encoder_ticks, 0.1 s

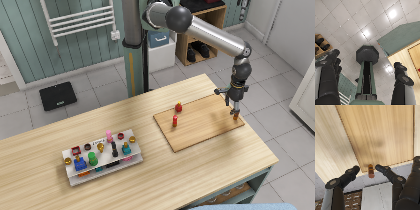R joints -37 128 13 94 -59 28 3, 499 -505 118, -1 0 -100, -44 90 0, 37, tips 0 -28 145, 23 102 129, 0 27 146, -23 103 129. L joints 143 10 -118 97 -67 49 -96, 485 29 315, 0 0 -100, 0 -100 0, 126, tips 0 76 145, 23 -74 147, 0 -74 147, -23 -74 147. Torso joints 725. Base. Camera 378 -1441 1122, -16 65 -75, 97 24 0
1633,3508,2201,3122,1381,2362,2081,37,0,-28,145,23,102,129,0,27,146,-23,103,129,3675,2164,704,3153,1287,2610,955,126,0,76,145,23,-74,147,0,-74,147,-23,-74,147,725,0,0,2048

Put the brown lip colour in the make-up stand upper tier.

1563,3556,2250,3081,1409,2381,2119,37,0,-28,145,23,102,130,0,27,146,-23,104,128,3676,2164,704,3154,1287,2611,956,126,0,76,145,23,-74,147,0,-74,147,-23,-74,147,725,0,0,2048
